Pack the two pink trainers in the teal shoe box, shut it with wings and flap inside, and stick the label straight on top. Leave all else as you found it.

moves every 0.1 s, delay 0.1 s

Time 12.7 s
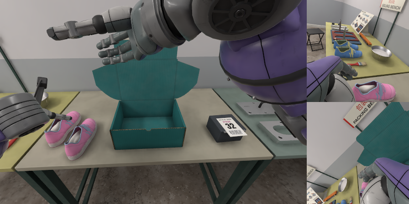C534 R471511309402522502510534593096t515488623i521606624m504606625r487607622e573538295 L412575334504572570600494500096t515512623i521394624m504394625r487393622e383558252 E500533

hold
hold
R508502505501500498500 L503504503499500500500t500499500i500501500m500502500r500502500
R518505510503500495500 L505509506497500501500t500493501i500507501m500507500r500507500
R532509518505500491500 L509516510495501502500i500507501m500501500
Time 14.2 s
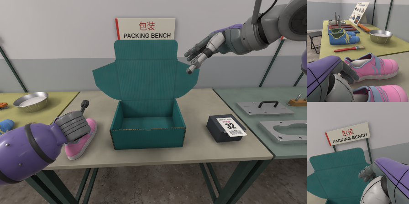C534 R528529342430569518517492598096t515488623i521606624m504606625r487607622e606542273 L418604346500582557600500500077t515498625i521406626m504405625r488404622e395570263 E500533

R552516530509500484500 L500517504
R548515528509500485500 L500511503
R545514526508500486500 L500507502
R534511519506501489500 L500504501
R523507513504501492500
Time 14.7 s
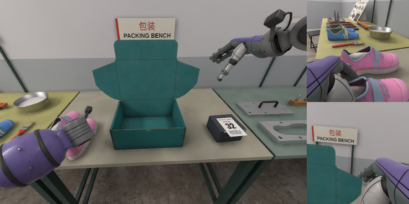C534 R555537358451582529512473596096t515488623i521606624m504606625r487607622e611543266 L418611348500582557600500500082t515502625i521405626m504405625r488404622e397573263 E500533

R510503506
R503501502501500499500
hold
hold
Lt500498500i500502500m500503500r500503500
Lt500492500i500507500m500508500r500508500
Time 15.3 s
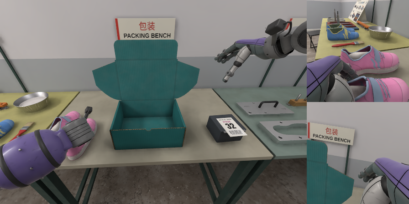C534 R560539360456584532511470595096t515488623i521606624m504606625r487607622e612544265 L418611348500582558600500500082t515502625i521405626m504405625r488404622e397573263 E500533

Lt500489500i500511500m500512500r500512500
Lt500489500i500511500m500512500r500512500
Lt500490500i500511500m500512500r500512500
Lt500490500i500511500m500501500r500512500
Lt500501500i500504500r499500500
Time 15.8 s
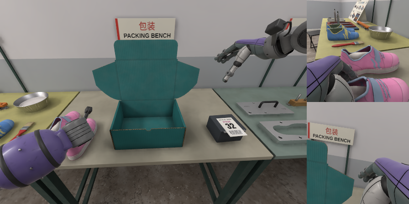C534 R560539360456584532511470595096t515488623i521606624m504606625r487607622e612544265 L418611348500582558600500500058t515491625i521419626m504418626r488420622e397573263 E500533

Lt500489499i500503499m500502499r500501500
Lt501477497i500508499m500506499r500503499
Lt501469495i500513498m500509498r501504499
Li499514498
Lt501469494i499517497m500512498
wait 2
L500493499
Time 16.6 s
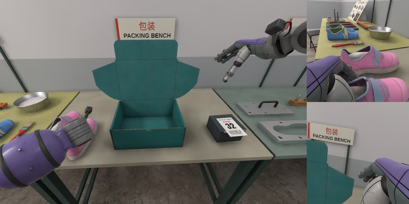C534 R560539360456584532511470595096t515488623i521606624m504606625r487607622e612544265 L418611348500582558600499500055t516490624i521420625m504418625r487420621e397573263 E500533

L500483498
L500469497500501501500e493486503
L500459495500503501500e490481502
L500454493501506500500e488481498
L500455493501510501500e486480494
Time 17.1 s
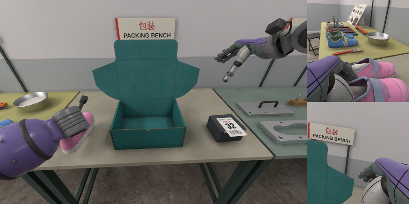C534 R560538360456584532511470595096t515488623i521606624m504606625r487607622e612544265 L418596346502582558600500497055t516490625i521420625m504418625r487420621e394568263 E500533

L501457493501514502500e484479489
L503460493501517501500e483479486
L507467496501518501500e486482487
L512474501502518502500e491487492
L519483507502518502500t500469494m501511498e497493498
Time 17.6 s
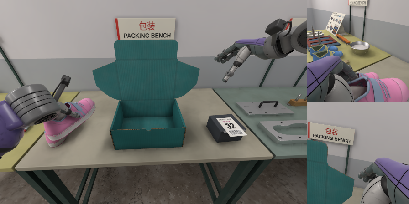C534 R560538360456584532511470595096t515488623i521606624m504606625r487607622e612544266 L421575343516581557595503468055t516490625i521420625m504418625r487420621e386558258 E500533

L526492512502518501500e503500505
L530496515502518501500e506502509
L532499516502518502500e507504511
L532499516502518502500e509504512
L532499516502518501500e510504512
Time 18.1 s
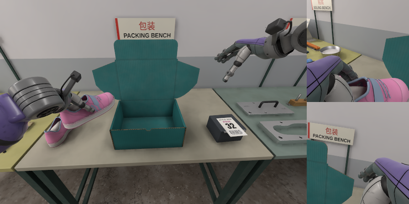C534 R560538360456584532511470595096t515488623i521606624m504606625r487607622e612544265 L437572350532580551578508438055t515490625i521420625m504418625r487420621e387557261 E500533

L532499517502518501500e510503512
L532499516502518501500e511503513
L533499516502518501500e512501515
L533499517502518501500
L534500518502518501500
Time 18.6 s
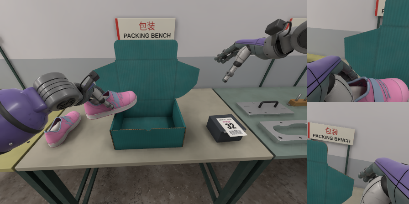C534 R560539360456584532511470595096t515488623i521606624m504606625r487607622e612544265 L456572359546580540553512416055t515490625i521420625m504418625r487420621e393558268 E500533

L535501518502518502500
L539503520502518502500
L542505522502518501500
L544507523501518501500
L539506521501515501500
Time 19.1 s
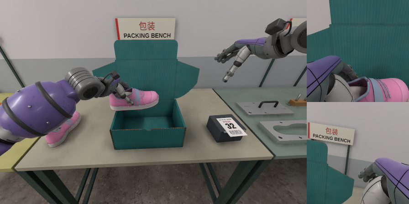C534 R560539360456584532511470595096t515488623i521606624m504606625r487607622e612544265 L477573369554580524520516403055t515490625i521420625m504418625r487420621e405560279 E500533

L530505515502511501500e523496516
L520504510501507501500
L510501505501504500500
hold
hold
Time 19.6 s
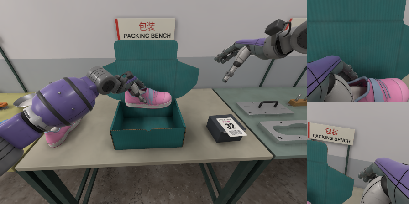C534 R560539360456584532511470595096t515488623i521606624m504606625r487607622e612544265 L489575375557581517504518402055t515490625i521420625m504418625r487420621e415559287 E500533

hold
L499506500
L500513501
L500523502
L500531501
L499540501
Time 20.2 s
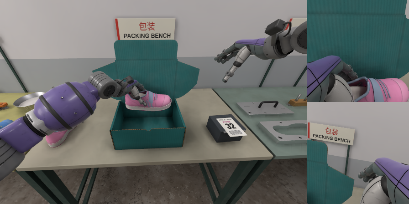C534 R560539360456584532511470595096t515488623i521606624m504606625r487607622e612544265 L489581376557581517504518402055t515490625i521420625m504418625r487420621e416561286 E500533

L499542502
L500542502e505515496
L500536502
L499527502
L500521501t499469494i500516498
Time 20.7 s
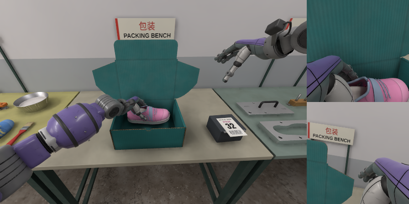C534 R560539360456584532511470595096t515488623i521606624m504606625r487607622e612544265 L489602377557581517504518402055t515490625i521420625m504418625r487420621e418570283 E500533

L500513501
L500507500
hold
hold
hold
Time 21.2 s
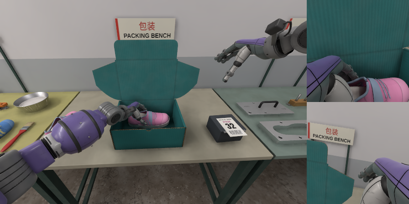C534 R560539360456584532511470595096t515488623i521606624m504606625r487607622e612544265 L489609377557580517504518402055t514489624i521420625m504418625r487420621e420573283 E500533

Lt500477497i500512499m500508499r500503500
L500498499t500492500i500504500m500503500r500501500
L501493497t500501500i500499500m500499500r500499500
L501486495t500501500i500499500r500499500
L500474493500500500500t500501500i500498500m500498500r500498500
L498465491500499500500t500502500i500497500m500497500r500497500
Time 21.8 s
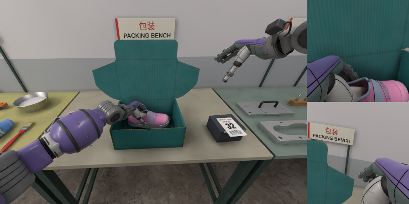C534 R560539360456584532511470595096t515488623i521606624m504606625r487607622e612544265 L489606376557581517505518402058t514491625i521419626m504417626r487418622e419572282 E500533

L493459489499496500500t500506500i500492500m500493500r500493500e483486498
L487456486499493499500t501510500i500488500m500488500r500488500e480484496
L479459484499489499500t501513500i500484500m500485500r500486500
L473464483499486499500t501515499i500484499m500484500r500486500
L467474484498484498500t500511498i500489498r500487500
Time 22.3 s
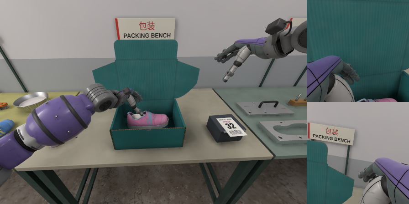C534 R560538360456584532511470595096t515488623i521606624m504606625r487607622e612544265 L483584369555580523516517403081t515501625i521406626m504405626r487406622e410566280 E500533

L463484487498483498500r500492500
L460493491498482498500
L456498492498482498500i500499500e481495485
L456500493497483499500
L455501493497482499500
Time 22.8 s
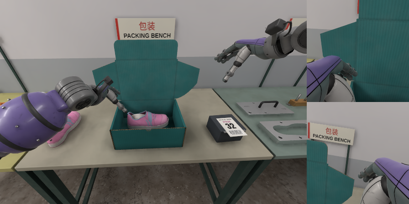C534 R560539360456584532511470595096t515488623i521606624m504606625r487607622e612544265 L462576363549579537546513412096t515512623i521394624m504394626r487394622e399563272 E500533

L456501494498482498500
L456501494498482498500
L456502494498482499500e488494487
L456504494498482499500
L455507496498482499500
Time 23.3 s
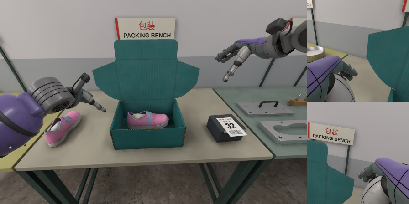C534 R560538360456584532511470595096t515488623i521606624m504606625r487607622e612544265 L438576360536579549573508432096t515512623i521394624m504394626r487394622e391561264 E500533

L456511497498482499500
L455513498498482498500
L454514498498482498500e495498492
L454515498498482499500e496498494
L455515499498482499500e498500496
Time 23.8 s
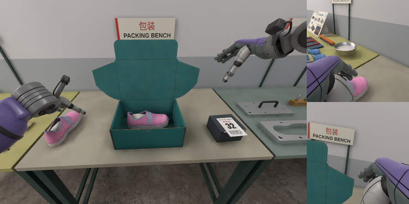C534 R560539360456584532511470595096t515488623i521606624m504606625r487607622e612544265 L412582358521580556592503461096t515512623i521394624m504394626r487394622e387561258 E500533

L458515499498483499500e499501498
L461512499499484499500
L471509499499488499500
L481506499499492500500
L492503500
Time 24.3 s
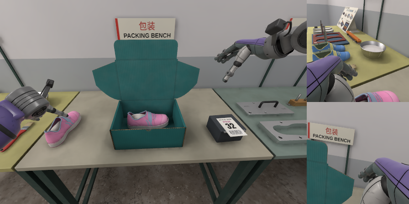C534 R560539360456584532511470595096t515488623i521606624m504606625r487607622e612544265 L390589358507582557599500489096t515512623i521394624m504394626r487394622e387561257 E500533

L498501500
hold
L500500500
L500501500t500492502i500502501m500502500r500502500
L501506502500499500500t500490501i500508501m500508499r500508500
L502513504500497500500t500491501i500511501m500511500r500511500
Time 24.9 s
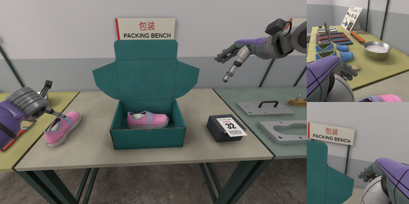C534 R560539360456584532511470595096t515488623i521606624m504606625r487607622e612544265 L388590358504582557600500492096t515509624i521396625m504395626r487395622e387561257 E500533

L503523507500497500500t500495500i500506500m500511500r500510500
L503531509500497500500t500496500i500504500m500505500r500504500
L502536509500497500500t500495500m500501500r500503500
L502534508t500486501i500508501m500502500e510511507
L501525506t500497500i500501500m500501500
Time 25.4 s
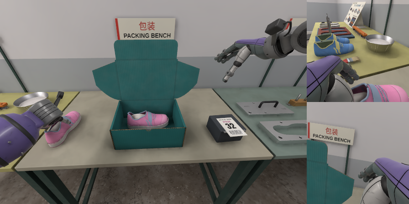C534 R560539360456584532511470595096t515488623i521606624m504606625r487607622e612544265 L389605362501582557600500497077t515498624i521406626m504406625r487406622e392567261 E500533

L500515504t500502500i500500499
L500508502i500498499
Lt500504500
hold
hold
Lt500498500i500504500m500503500r500502500
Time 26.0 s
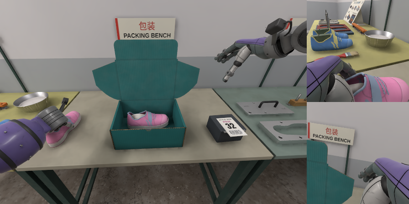C534 R560538360456584532511470595096t515488623i521606624m504606625r487607622e612544265 L389611364501582557600500498076t515499625i521408625m504408625r487407622e394570263 E500533

Lt500492500i500510500m500508500r500508500
Lt500489500i500513500m500512500r500511500
Lt500490500i500500501m500512500r500511500
Lt500490500i500496500m500512500r500512500
Lt500496500i500505500m500500499r500505500
Lt501485499i500514499m500503499
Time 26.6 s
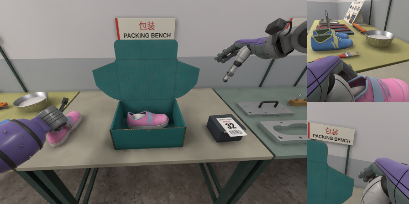C534 R560538360456584532511470595096t515488623i521606624m504606625r487607622e612544265 L389611363501582557600500498060t515491625i521413626m504418626r487420622e394570263 E500533

Lt501473496i499519498m500506498r501503499
Lt501471495m500508499r501504499
Lt501470494i499517497m500510498
hold
Lm501510498
Li500517498
L500499500
L500492499
L500483498
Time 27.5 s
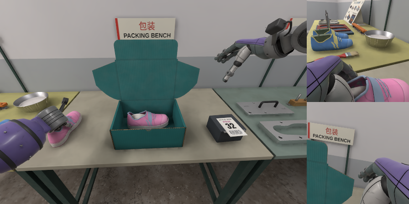C534 R560538360456584532511470595096t515488623i521606624m504606625r487607622e612544265 L389611363501582557600500498055t515489624i521419625m504418625r488421622e394570263 E500533

L501471497
L502461495500502500500
L508458493500506500500
L513462492500510500500e487483492
L519469492500514500500e488484491
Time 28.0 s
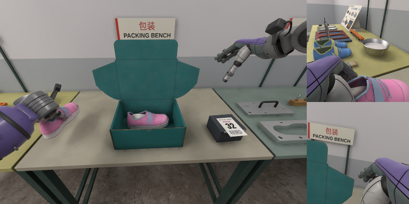C534 R560538360456584532511470595096t515488623i521606624m504606625r487607622e612544265 L392593361505582557600500492055t515489624i521419625m504418625r488421622e391565261 E500533

L523471492500517500500e488486489
L524474492500518499500
L525474493500518499500
L526476493500518500500
L529478493500518500500
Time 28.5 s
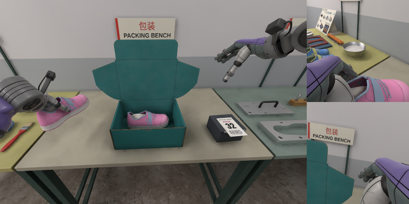C534 R560538360456584532511470595096t515488623i521606624m504606625r487607622e612544265 L406578356522582553592500461055t515489624i521419625m504418625r488421622e385557256 E500533

L534484496500518500500
L540490498500518500500
L547494500500519499500e505501509
L549497501500518499500e508502513
L549499501500518500500e511505515
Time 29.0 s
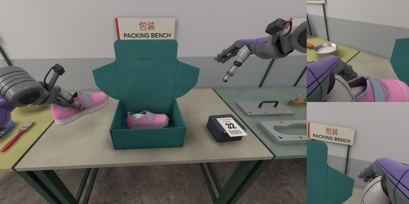C534 R560538360456584532511470595096t515488623i521606624m504606625r487607622e612544265 L428572354539582542573500432055t515489624i521419625m504418625r488421622e385556257 E500533

L549499501500518500500e512506516
L551499501500519499500e514506518
L551499501500518500500e516506519
L550499502500518500500e518505520
L548500502500518499500e519505520
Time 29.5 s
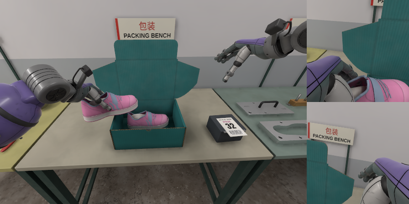C534 R560539360456584532511470595096t515488623i521606624m504606625r487607622e612544265 L456572355550582526546500411055t515489624i521419625m504418625r488421622e393559267 E500533

L550503502500518499500e521506520
L549504503501518500500e523505520
L546505503501517500500e523504518
L541507503500515500500
L531505502500512499500
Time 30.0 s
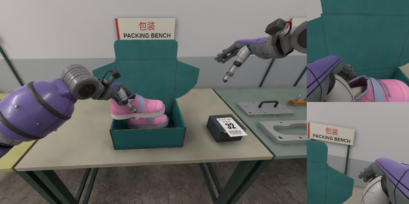C534 R560539360456584532511470595096t515488623i521606624m504606625r487607622e612544265 L482574355557582508514500401055t515489624i521419625m504418625r488421622e404562278 E500533

L519503501500508500500
L509501500
hold
L500500500500500499500
hold
